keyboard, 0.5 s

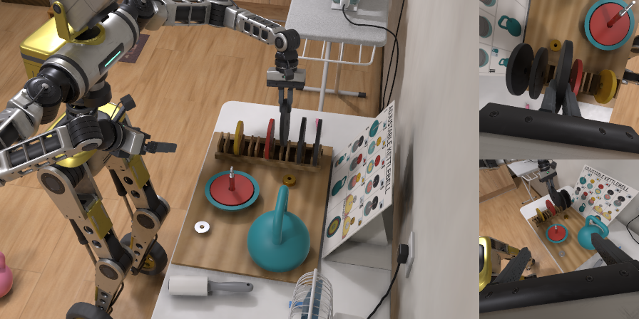R -199 1018 1134, 56 60 58, 78 -13 -62, 110. L 143 1255 1542, 1 95 -33, -98 8 20, 12. Base. Camera 2204, 0 69 72, 100 0 0

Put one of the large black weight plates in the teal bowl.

L> a47 r9 s31 k5 e3 l18 x12
